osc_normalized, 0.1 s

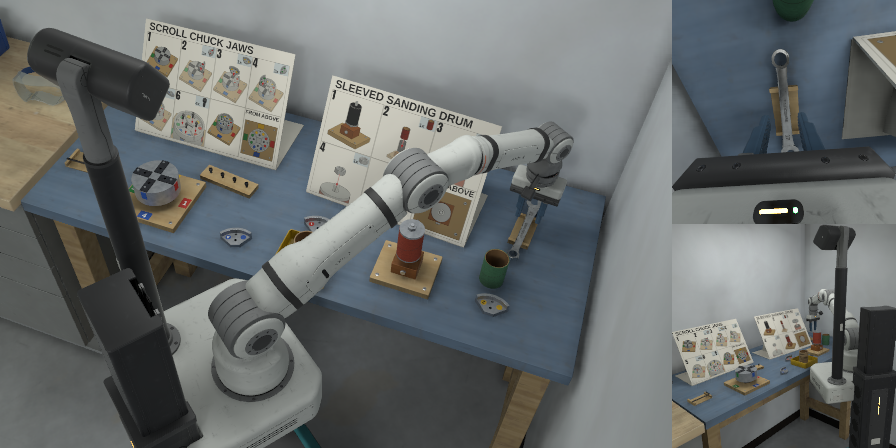R 788 -15 946, 0 0 -100, -50 87 0, 36. Base. Camera -233 -716 2203, 37 55 -75, 84 -55 1

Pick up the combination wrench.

[-0.002, 0.006, -0.076, 0.000, 0.000, 0.000, 0.34, 0.000, 0.000, 0.000]
